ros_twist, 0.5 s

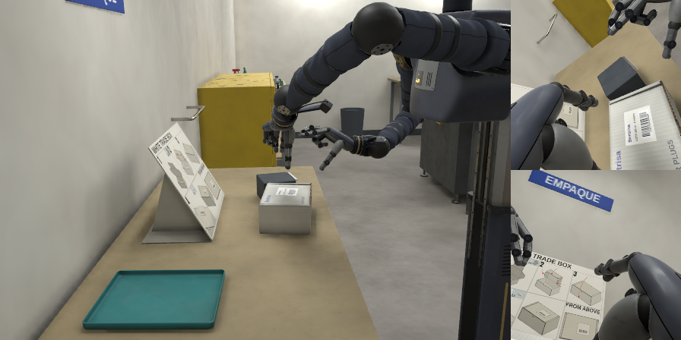R 389 -200 184, 88 17 -45, 48 -25 84, 96, tips 17 -15 122, 24 105 125, 6 105 126, -10 41 65, -22 39 59. L 504 -31 210, 2 -19 -98, -7 98 -19, 96, tips 15 12 123, 24 -102 126, 7 -106 126, -10 -40 66, -21 -39 59. Base. Camera 679 1260 508, -7 -97 -25, -100 8 -3

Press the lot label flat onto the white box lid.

right_twist: {linear: {x: -0.019, y: -0.021, z: 0.034}, angular: {x: 0.00, y: 0.00, z: 0.00}}
right_gripper: {position: 0.096}
right_thumb: {thumb_x: 0.000, thumb_y: 0.000, thumb_z: 0.000}
right_index: {index_x: 0.000, index_y: 0.000, index_z: 0.000}
right_middle: {middle_x: 0.000, middle_y: 0.000, middle_z: 0.000}
right_ring: {ring_x: 0.000, ring_y: -0.002, ring_z: 0.002}
right_little: {little_x: 0.000, little_y: 0.000, little_z: 0.000}
left_twist: {linear: {x: 0.001, y: 0.003, z: 0.002}, angular: {x: 0.00, y: 0.00, z: 0.00}}
left_gripper: {position: 0.096}
left_thumb: {thumb_x: 0.000, thumb_y: 0.000, thumb_z: 0.000}
left_index: {index_x: 0.000, index_y: -0.003, index_z: 0.000}
left_middle: {middle_x: 0.000, middle_y: 0.000, middle_z: 0.000}
left_ring: {ring_x: 0.000, ring_y: 0.000, ring_z: 0.000}
left_little: {little_x: 0.000, little_y: 0.000, little_z: 0.000}
cmd_vel: {linear: {x: 0.000, y: 0.000}, angular: {z: 0.000}}
